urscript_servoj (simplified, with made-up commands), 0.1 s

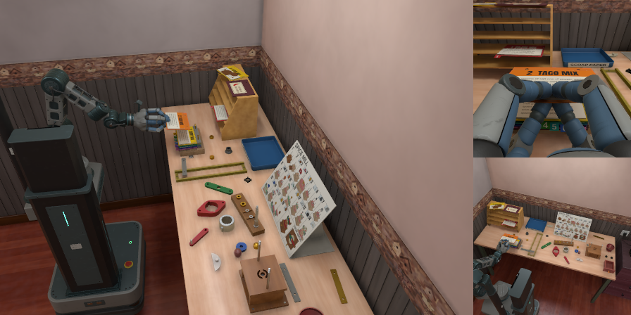R joints -25 122 4 138 -15 -42 123, 215 -442 163, 7 -98 -16, -72 7 -69, 6, tips 0 -13 156, 12 0 156, 0 13 156, -12 0 157. Torso joints 440. Base. Camera -1438 -520 1184, 78 -13 -61, -16 -99 1
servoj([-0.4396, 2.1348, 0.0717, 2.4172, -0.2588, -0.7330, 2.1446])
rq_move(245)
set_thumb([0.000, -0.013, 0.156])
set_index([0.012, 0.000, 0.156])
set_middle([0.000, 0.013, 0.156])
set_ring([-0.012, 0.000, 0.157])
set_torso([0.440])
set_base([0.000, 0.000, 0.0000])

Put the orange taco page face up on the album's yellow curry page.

servoj([-0.4492, 2.1440, 0.1532, 2.4268, -0.2827, -0.8201, 2.1100])
rq_move(255)
set_thumb([0.000, 0.013, 0.138])
set_index([-0.027, -0.001, 0.125])
set_middle([0.000, -0.024, 0.125])
set_ring([0.028, -0.001, 0.124])
set_base([0.000, 0.000, 0.0001])
